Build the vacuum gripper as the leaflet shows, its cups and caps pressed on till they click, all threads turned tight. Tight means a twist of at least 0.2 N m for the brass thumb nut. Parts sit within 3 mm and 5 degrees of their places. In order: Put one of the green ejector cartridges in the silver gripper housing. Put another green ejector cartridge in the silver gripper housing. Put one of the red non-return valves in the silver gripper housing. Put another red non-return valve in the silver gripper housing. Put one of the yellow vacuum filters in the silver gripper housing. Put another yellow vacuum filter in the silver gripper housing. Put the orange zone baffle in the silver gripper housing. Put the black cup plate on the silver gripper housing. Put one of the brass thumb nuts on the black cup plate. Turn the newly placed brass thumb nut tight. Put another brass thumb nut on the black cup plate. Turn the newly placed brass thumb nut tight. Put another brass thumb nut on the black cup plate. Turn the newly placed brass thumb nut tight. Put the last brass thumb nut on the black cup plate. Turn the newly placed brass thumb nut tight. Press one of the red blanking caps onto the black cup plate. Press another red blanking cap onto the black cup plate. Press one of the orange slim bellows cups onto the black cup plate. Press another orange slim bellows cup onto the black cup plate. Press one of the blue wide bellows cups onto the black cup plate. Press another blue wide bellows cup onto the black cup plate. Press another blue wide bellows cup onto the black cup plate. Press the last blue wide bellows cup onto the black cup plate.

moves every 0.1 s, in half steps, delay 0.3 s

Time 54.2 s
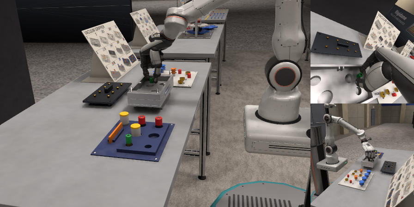C522 R487598572498600504435496576014t522541677i522590679m510562595r486559583l468558575e607496527

R500478500i499503500m500500503l501500503
R502472499m500500502r500501502
R503462501i500501500r500501502
R500454500i501499500m499500501r500501502
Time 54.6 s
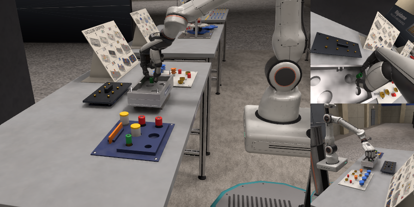C522 R487597572498600504435496576015t521540677i522593678m509562603r486556590l470555583e608496527

R500456500
R502466499
R503482501
hold
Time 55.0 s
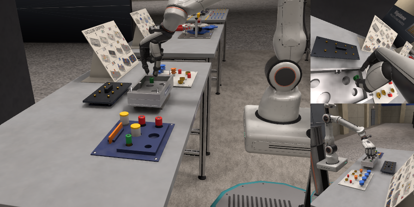C522 R487589572497600504435495576016t521540677i522594678m509562605r486557593l470555585e611496526

hold
R500500500
hold
Rm499500500
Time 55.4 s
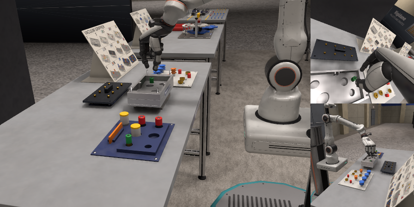C522 R487585572497600504435496576016t521540677i523593678m508561606r486557593l470555585e612496526

hold
Ri501500500
R502500499m499500500
hold
Ri501500500
R500498500
Rt500498500i501503501m498500501
Rt499487502i502514502m498501515
Rt499468503i504537503m498513544
Rt500456500i507541501m501553566
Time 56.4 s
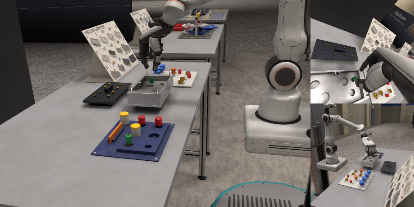C522 R487585571498600504435496576016t521540677i525593678m507561606r486557593l470555585e612496526

Rt502463498i507536497m499583554
Rt501474495i507520496m497563528
Ri504512497m503535503
Ri501506499m503514499
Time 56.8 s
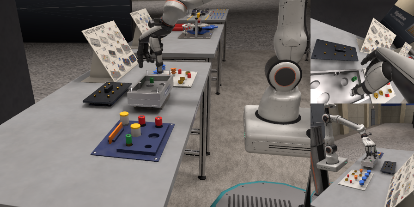C522 R487585571498600504435496576069t520511680i529627681m505575652r486557593l470555585e612496526

hold
Rt500502501i499498501m502500500
R500492496t500511502i499492501m501490500
R500482489t500516501i499488500m501488500
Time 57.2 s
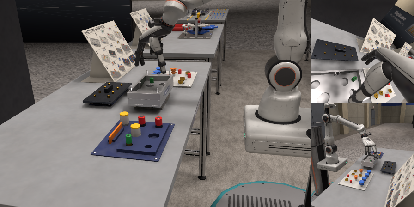C522 R487585571498600504435496576136t522485675i536649677m507646678r486557593l470555585e612496526

R497476469t500514501i499489500m500488500
R492480443t500510499i499490499m501488500
R489486419499498498500t500510500i500488500m501488500
R485492403t500512500i500488500m501488500
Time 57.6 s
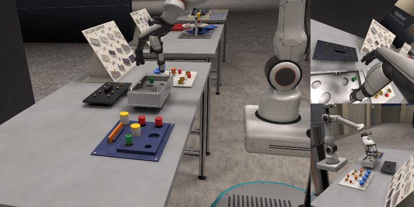C522 R487583570497600504435496576117t522498677i534637678m508637678r486557593l470555585e612496526

R485498397497498499500t500513500i500487500m500488500
R484500395t500511500i500488500m500488500
R485500397497498499500t500509500i500488500m500488500
R485500397497496499500t500509500i500488500m500488500
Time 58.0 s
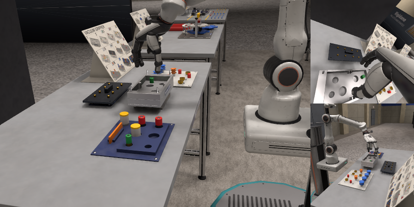C522 R484580551498600504434495575090t522511677i534623678m509622678r486557593l470555585e613496526

R483500397t500509500i500488500m500488500
R483500397495498498500t500509500i500488500m500488500
R484502395495498498500t500509500i500488500m500488500
R485502397t500510500i500488500m500489500
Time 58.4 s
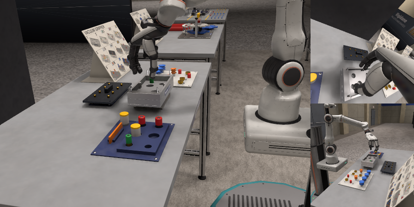C522 R481580529498600504433496574062t522523677i534607678m509607678r486557593l470555585e609496526

R485504397497496499500t500510500i500495500m500495500
R484504399t500510500i500496500m500496500
R485506397t500502499i500498499m500497499l500500499
R485510397496498500500t500501500i500498500m500498500
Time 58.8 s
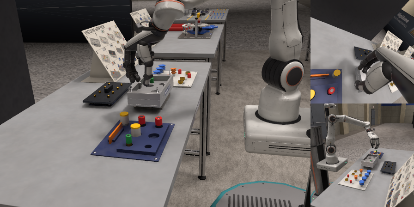C522 R478581506499600503433497574036t522535677i534592678m509592678r486557593l470555585e600497522

R486514399496496500500t499500500
R484516399t500505500i500499500m500499500r500500499l500500499
R484522401497498499500t500502500i500499500m500501500r500500501l500500501
R485530403497498499500t500502500i500499500m500499500r499500500l501500500
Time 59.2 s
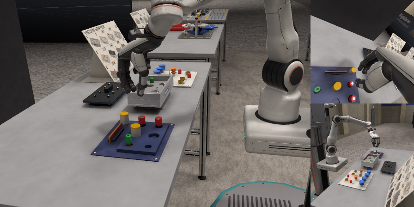C522 R475583483499600502432498573028t522540676i534590678m509589678r486557593l470556584e591499514

R487542413496498500500i500501500m500501500r500500501l501500501
R490554427496498500500
R494558451
R498550477
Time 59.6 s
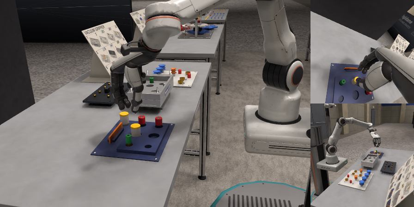C522 R472587464500600502431499572025t522543677i534589678m509589678r486557594l470555585e581505503

R499530496
hold
hold
hold
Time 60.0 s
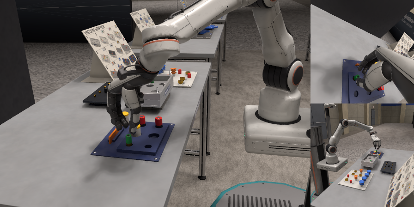C522 R471600452500600501430500572025t521543677i534590678m509590678r486557594l470555585e575510496

R503498501
hold
R503498503
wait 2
R503500501
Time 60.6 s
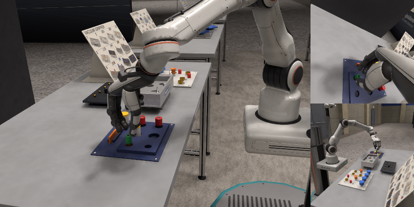C522 R470601452500600500430500572025t521543677i534590678m509590678r486557594l470555585e574510496

R505514502
R506528504
R505530502
R503522503
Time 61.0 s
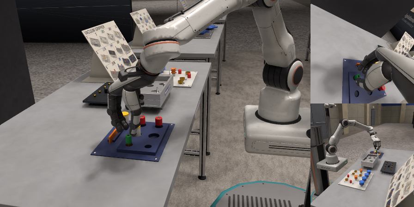C522 R471601452500600500430500572025t521543677i534590678m509590678r486557594l470555585e575510496

R503510501
R501502502
hold
Rt500503500i500498500m500497500
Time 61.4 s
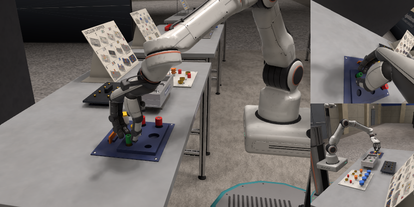C522 R471606452500600500430500572025t521543677i534590678m509590678r486557594l470555585e574510495

Rt500505500i500496500m500495500
R503498501t500505500i500496500
Rt500505500i500496500m500495500
Rt500504500i500496500m500495500
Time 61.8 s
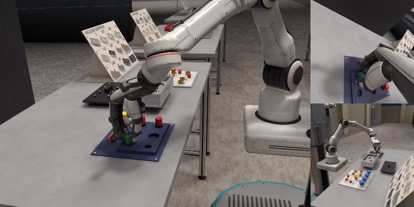C522 R471607452500600500430500572023t522544677i534589678m509589678r486557594l470555585e574510495

Rt500504500i500496500m500495500
Rt500504500i500495500m500495500
Rt500499500i500495500m500500499
Rt500502499i500499500m500499499
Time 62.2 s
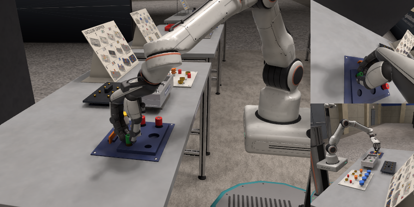C522 R471607452500600500430500572012t522550677i534584678m509582678r486557594l470555585e574510495

Rt500509497i499498499m500496498r500500498l500500498
Rt501516495i499497498m499494498r500500496l501500496
Rt501514496i499495498m499494498r500500496
R503496501r500500496l501501496
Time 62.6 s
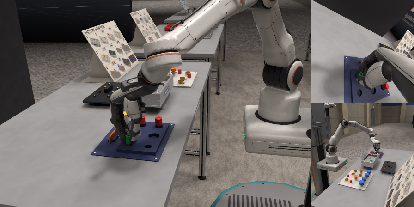C522 R471607452500600500430500572010t522549677i534581678m509581678r486557594l470555585e574510495

R501484502t501511497r500500496l501501496
R501468502i498494498r500500496
R501456504r500501496l500501497
R503450509r499501496l500501497
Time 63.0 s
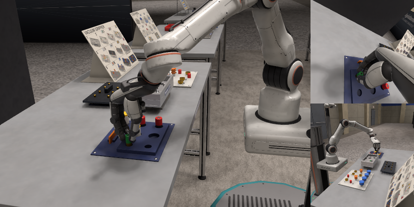C522 R471607452500600500430500572007t522553676i534582678m508581678r486557589l470556580e574510495

R509442529500498500500
R516434554r499501496l500501497
R520442578500498500500
R524454592500498500500t501513496i499493497m500494497l500501498
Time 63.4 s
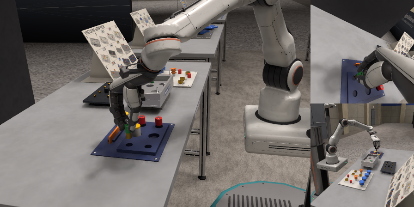C522 R472597454500600500430500571007t522552676i533582678m508580678r486558584l470558576e576509497

R524468600502498499500t501514495i499492497m500493497r500502498l500501498
R525474602502498499500t501516495i499491497m500492497
R526482604502498499500r500502499
R527486605502498499500r500502499
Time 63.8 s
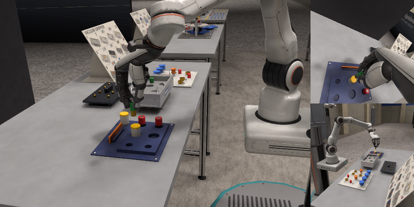C522 R475586471500600499429500570007t522553676i534582678m508580678r486558581l469559573e585502507

R528490605502498499500
R528492603
R526494604500498500500
R527496605
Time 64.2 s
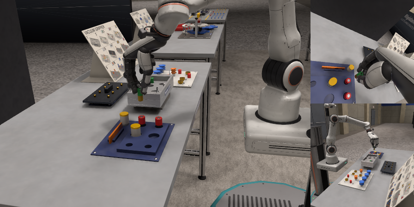C522 R480583493500600500427500568007t522553676i534582678m509580678r486561579l469559572e597497519

R526498604503498501500
R525502595
R520508576502498499500
R513514553
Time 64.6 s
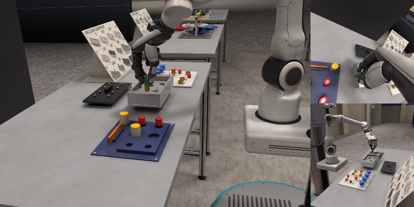C522 R485582516500600499426501567007t522553676i534582678m509580678r486561579l469559572e609496525

R508522527
R503526509
R500518500
Rt500510497i498494498m500495497
